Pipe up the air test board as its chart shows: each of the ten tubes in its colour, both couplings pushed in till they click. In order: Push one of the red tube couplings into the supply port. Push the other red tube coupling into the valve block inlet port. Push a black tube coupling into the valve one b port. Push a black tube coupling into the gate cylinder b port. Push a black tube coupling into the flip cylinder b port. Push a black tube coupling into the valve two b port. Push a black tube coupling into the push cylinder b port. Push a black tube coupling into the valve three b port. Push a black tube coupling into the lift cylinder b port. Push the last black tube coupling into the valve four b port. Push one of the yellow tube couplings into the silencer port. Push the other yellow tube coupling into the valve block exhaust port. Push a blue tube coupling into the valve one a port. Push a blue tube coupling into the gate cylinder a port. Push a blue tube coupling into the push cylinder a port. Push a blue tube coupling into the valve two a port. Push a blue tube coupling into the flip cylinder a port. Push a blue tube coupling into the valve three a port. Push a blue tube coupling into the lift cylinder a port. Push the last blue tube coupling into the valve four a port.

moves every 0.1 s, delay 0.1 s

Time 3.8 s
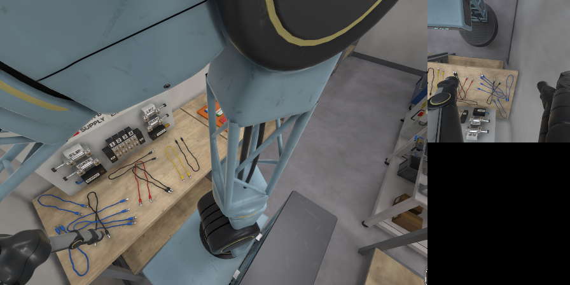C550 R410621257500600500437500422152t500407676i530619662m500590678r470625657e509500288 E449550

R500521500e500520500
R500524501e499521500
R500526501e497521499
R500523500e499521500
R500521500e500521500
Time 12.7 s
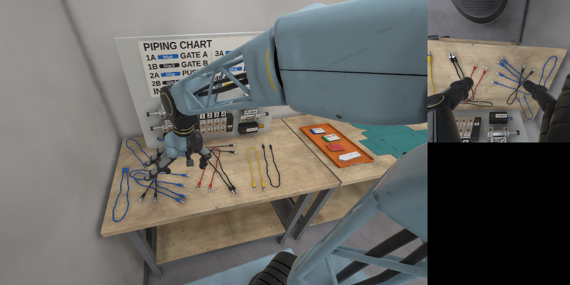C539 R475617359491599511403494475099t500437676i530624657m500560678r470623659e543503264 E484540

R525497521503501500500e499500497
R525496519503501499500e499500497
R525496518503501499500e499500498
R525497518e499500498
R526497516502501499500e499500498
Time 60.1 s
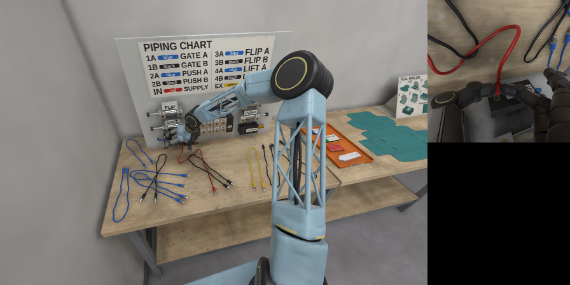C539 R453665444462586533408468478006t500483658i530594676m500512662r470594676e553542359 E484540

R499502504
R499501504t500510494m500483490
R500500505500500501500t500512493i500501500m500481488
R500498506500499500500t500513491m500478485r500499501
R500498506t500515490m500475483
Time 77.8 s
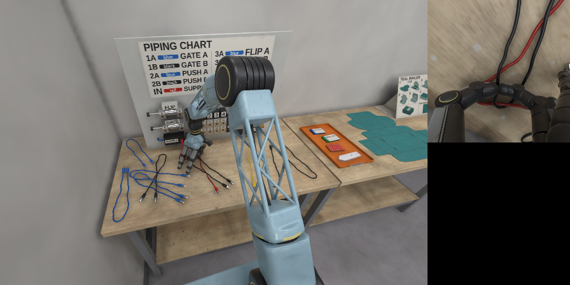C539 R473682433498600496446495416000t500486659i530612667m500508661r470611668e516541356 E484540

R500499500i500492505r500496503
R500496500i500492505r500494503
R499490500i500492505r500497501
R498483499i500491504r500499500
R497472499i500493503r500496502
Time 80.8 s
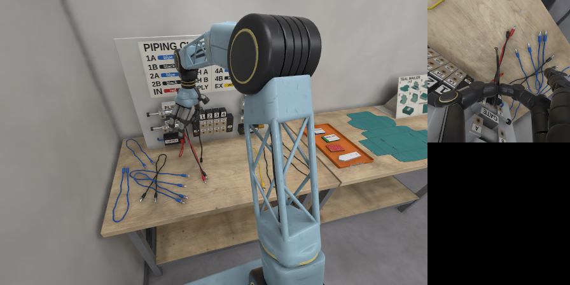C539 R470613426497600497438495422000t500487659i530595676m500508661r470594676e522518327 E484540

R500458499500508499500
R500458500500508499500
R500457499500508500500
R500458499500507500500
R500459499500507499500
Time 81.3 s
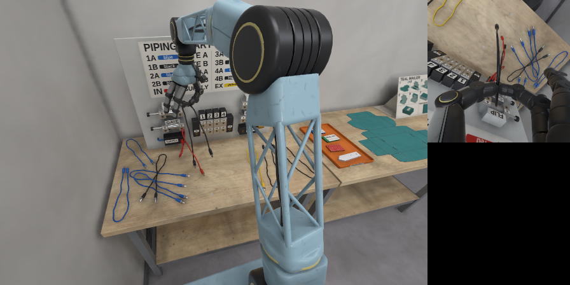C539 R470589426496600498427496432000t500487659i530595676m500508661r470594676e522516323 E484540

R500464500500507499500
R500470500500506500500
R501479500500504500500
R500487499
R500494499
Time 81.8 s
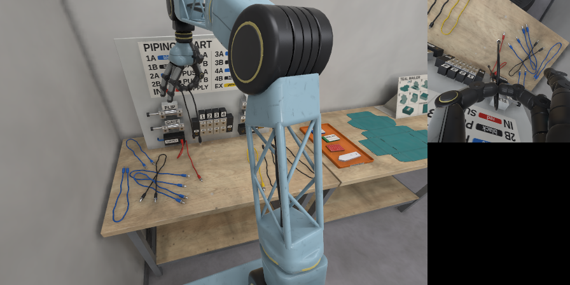C539 R470575425497600498421496439000t500487659i530595676m500508661r470594676e522516322 E484540

R500498500
hold
R500500500500501500500
hold
hold
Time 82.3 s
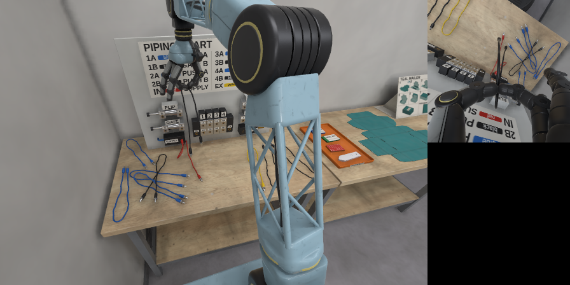C539 R471574425497600498421496439000t500487659i530595676m500508661r470594676e522516322 E484540

hold
hold
hold
hold
hold
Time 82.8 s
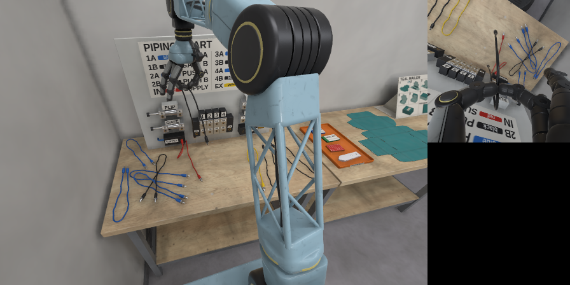C539 R471574425497600498421496439000t500487659i530595676m500508661r470594676e522516322 E484540

hold
hold
hold
hold
hold
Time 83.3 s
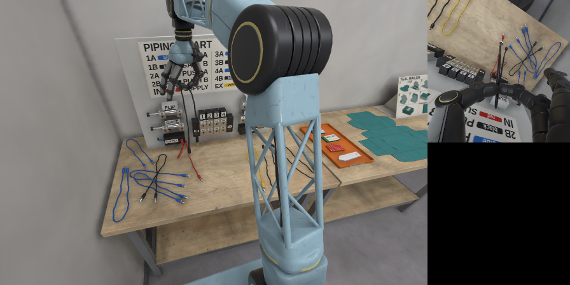C539 R471574425497600498421496439000t500487659i530595676m500508661r470594676e522516322 E484540

hold
hold
hold
hold
hold
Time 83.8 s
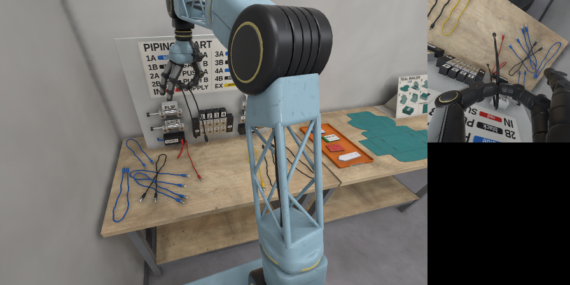C539 R471574425497600498421496439000t500487659i530595676m500508661r470594676e522516322 E484540

hold
hold
hold
hold
hold
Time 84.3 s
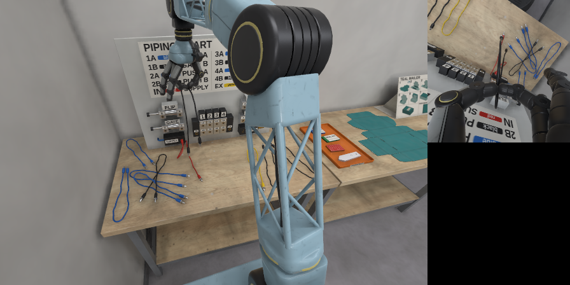C539 R471574425497600498421496439000t500487659i530595676m500508661r470594676e522516322 E484540

hold
hold
hold
hold
hold
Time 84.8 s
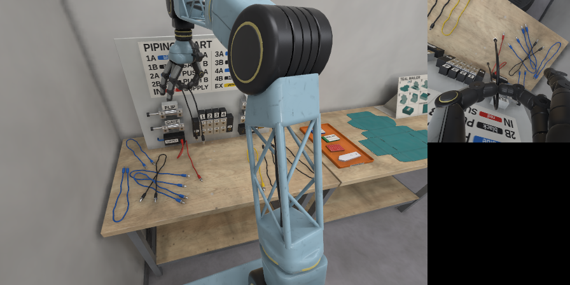C539 R471574425497600498421496439000t500487659i530595676m500508661r470594676e522516322 E484540

hold
hold
hold
hold
hold
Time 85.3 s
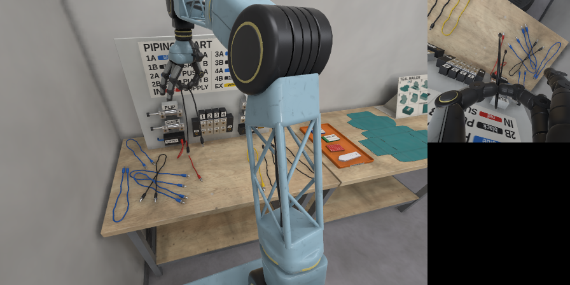C539 R471574425497600498421496439000t500487659i530595676m500508661r470594676e522516322 E484540

hold
R501500500500502500500
R502500501500505500500
R503499502500510500500
R504499503500515500500
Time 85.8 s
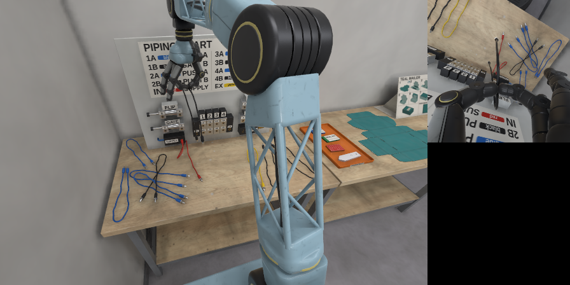C539 R471574426497600499416496446000t500487659i530595676m500508661r470594676e522516322 E484540

R506500503500520500500
R508500504500524500500
R509500505500529500500
R510500506500533500500
R511499506500538500500
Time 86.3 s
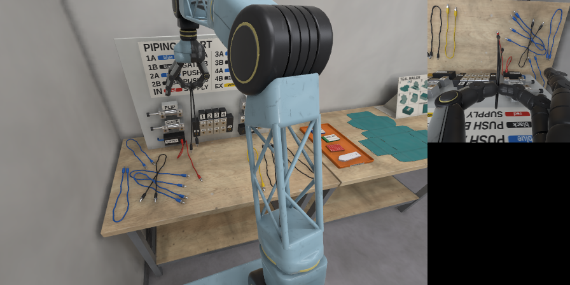C539 R475574428496600500400496493000t500487659i530595676m500508661r470594676e521516322 E484540

R513499507500542500500
R513500508500543500500
R513500508500544500500
R513500508500544500500
R513499507500544500500
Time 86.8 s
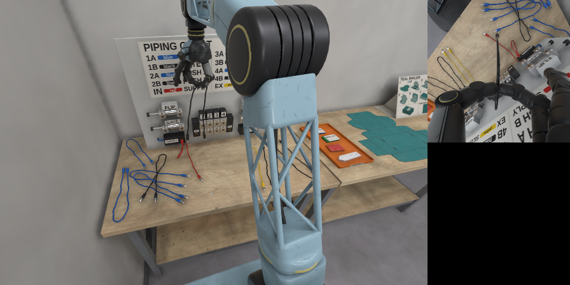C539 R482574433497600502427496568000t500487659i530595676m500508661r470594676e520516322 E484540

R513500507500544500500
R513500508501544499500
R513499508501544499500
R512499508500544500500
R513500508500545500500
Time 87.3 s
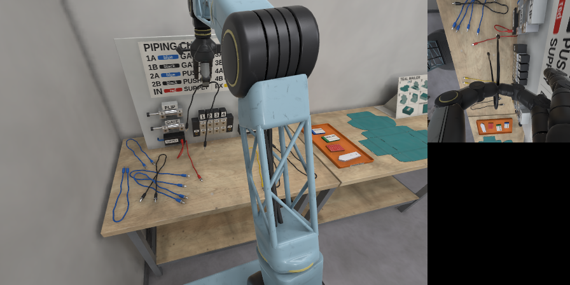C539 R489574437500600504503496600000t500487659i530595676m500508661r470594676e517517323 E484540

R513501508500545500500e490505505
R513500507501544500500
R512499508501544500500
R514500508500544500500
R514500509500544500500
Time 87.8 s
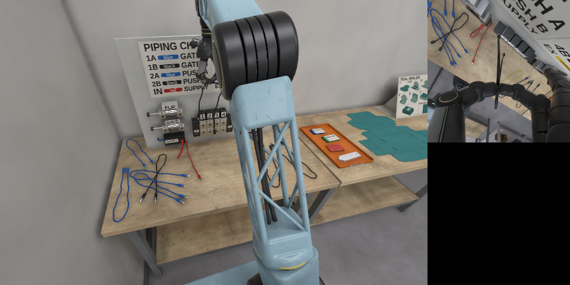C539 R497574441503600502577497563000t500487659i530595676m500508661r470594676e513520327 E484540

R513500508500544500500
R512500507500544499500
R512501508501543499500
R512503508501540500500m500472479
R511506507500536500500
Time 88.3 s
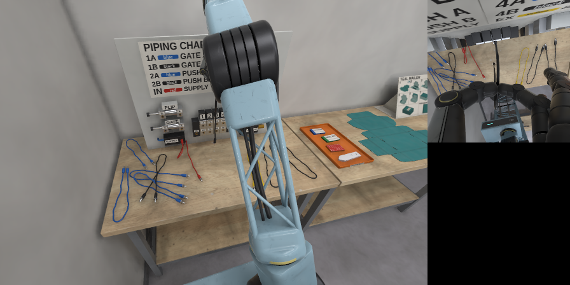C539 R503575446504600500599496487000t500487659i530595676m500507661r470594676e510524332 E484540

R510509506500531500500
R508514505500526499500
R507516503500522500500
R506520502501517500500
R505523500501512500500
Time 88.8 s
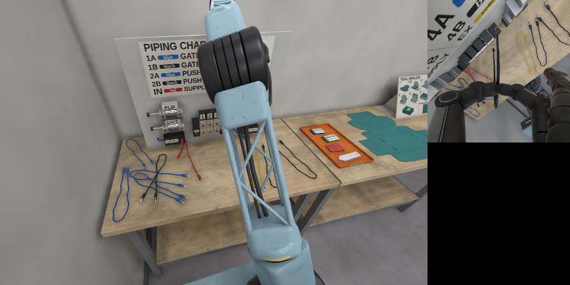C539 R508583448503600498582496442000t500487659i530595676m500507661r470594676e507526334 E484540

R506524496500507500500
R510525493
R515525489
R518522485
R522519480
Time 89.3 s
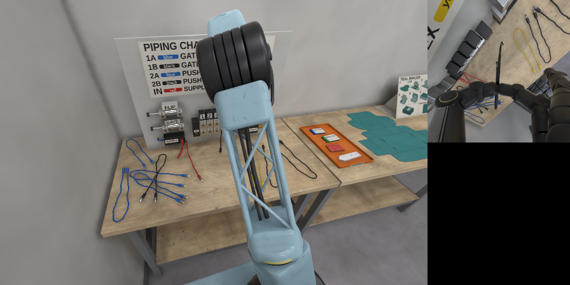C539 R514597444502600498578497437000t500487659i530595676m500507661r470594676e508523330 E484540

R527518477
R532516474
R535515471
R537516469500501499500
R538517468
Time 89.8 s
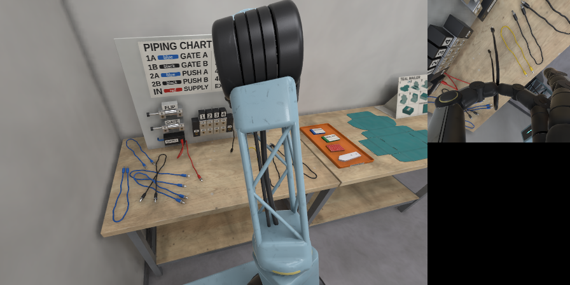C539 R532606429503600498578497437000t500487659i530595676m500507661r470594676e516515318 E484540

R537519468
R537522468
R536525470
R532525473
R519516484
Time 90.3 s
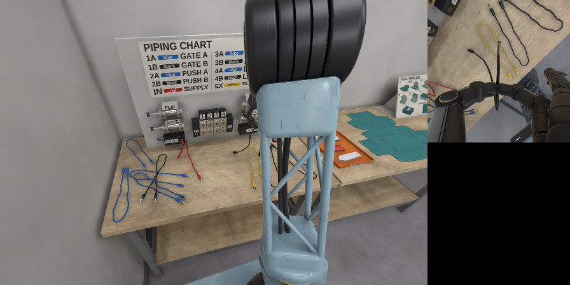C539 R551619413503600498577497437000t500487659i530595676m500507661r470594676e524510309 E484540

R506504494
Rt500519486
hold
R501501500
R510512492
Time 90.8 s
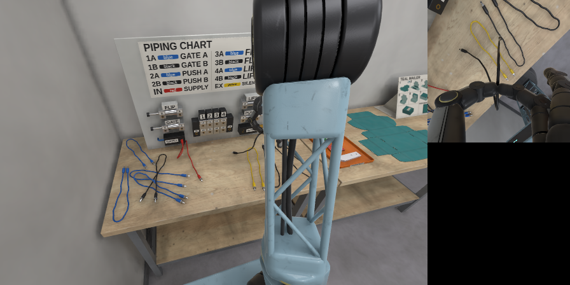C539 R553620411503600498577496437000t500487659i530595676m500507661r470594676e524510308 E484540

R523527481
R529535476
R529538476
R525540479
R523541481
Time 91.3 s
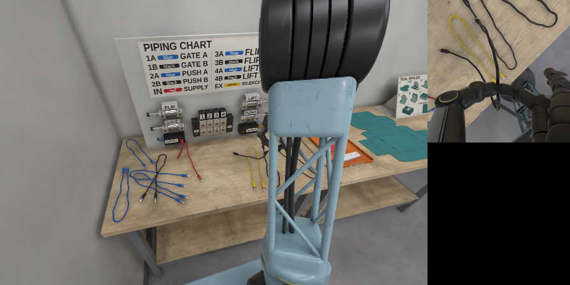C539 R567639400503600498577496437000t500487659i530595676m500507661r470594676e528510310 E484540

R520541483
R517542485
R515542487500500500500
R514541489
R511538490
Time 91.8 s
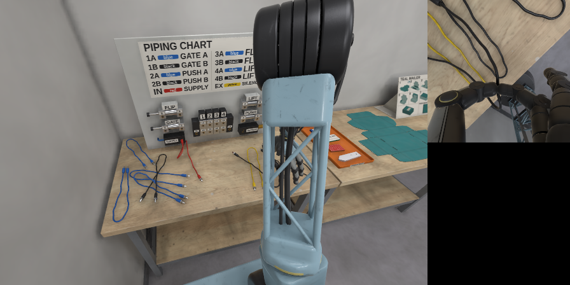C539 R576662392503600497577496437000t500487659i530595676m500507661r470594676e529515322 E484540

R509534492
R506530494
R505525496
R503520496
R503515497
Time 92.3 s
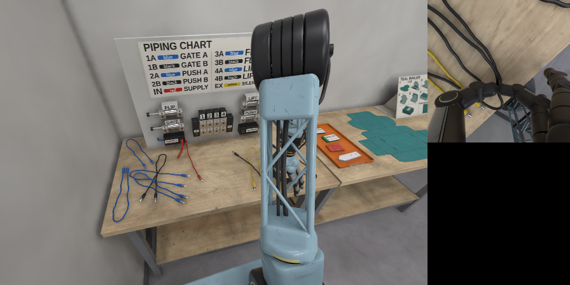C539 R580678389503600497577496437000t500487659i530595676m500507661r470594676e531521333 E484540

R502511498
R501507499
Rt500514489i500506498m500479484r500506498
R500501500t500501495i500512494m500497494r500518491
Rt500490498i500520489m500513499r500524486
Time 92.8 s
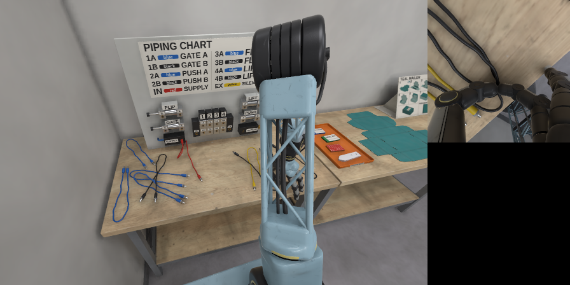C539 R580682389503600498577496437000t500486659i530600674m500508660r470601673e532522335 E484540

Rt500488499i500519488m500517500r500520487
Rt500487501i500516489m500518501r500514489
Rt500493501m500509501r500509493
Ri500505495m500502500
Rt500501500i500505496m500498500
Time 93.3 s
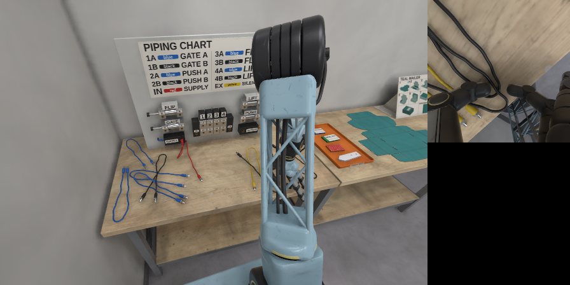C539 R580682389503600498577496437027t500474658i530621660m500525660r470624658e532522335 E484540

R501496500t500498500m500501500
R501491500t500499500m500500501
R500488499t500496500m500504500
R499489500t500499500m500501500
R499493500t500496500m500504500
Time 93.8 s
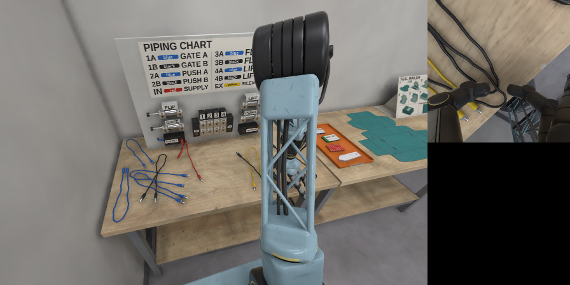C539 R580677389503600498577496437031t500472658i530625657m500526660r470625657e531520332 E484540

R500497500t500494500m500506500
Rt500490502m500510502
Rt500488508m500511507
Rt500489512m500512512
Rt500489515m500510514
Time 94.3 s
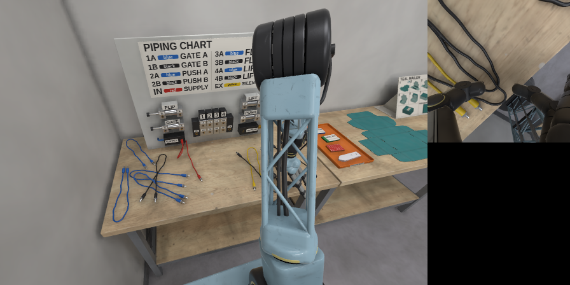C539 R580677389503600498577496437056t500460664i530625657m500539667r470625657e531520331 E484540

Rt500490511m500509510
Rt500489507m500510506
hold
hold
hold
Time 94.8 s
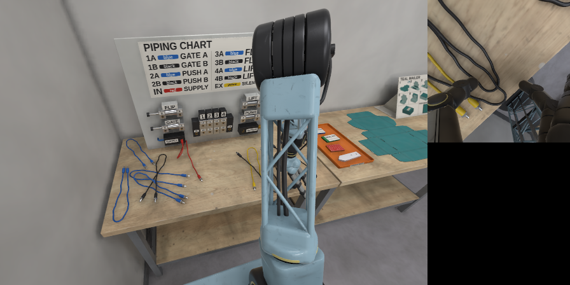C539 R580677389503600498577496437083t500445676i530625657m500552678r470625657e531520331 E484540

Rt500499499
hold
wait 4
R500496500
R498490500t500502500m500498500
R493483500500498500500t500506500m500495500
